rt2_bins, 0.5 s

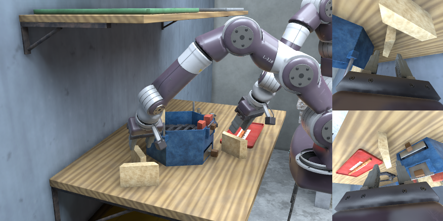R 335 -25 111, 47 -26 -84, 48 88 0, 44. L 580 241 107, 44 -42 -79, 68 73 -1, 44. Base. Camera 77 1086 513, 42 -86 -29, -90 -44 -1

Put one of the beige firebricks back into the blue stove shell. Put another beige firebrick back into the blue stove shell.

0 128 127 127 128 128 128 137 128 126 128 128 128 128 137 128 128 128
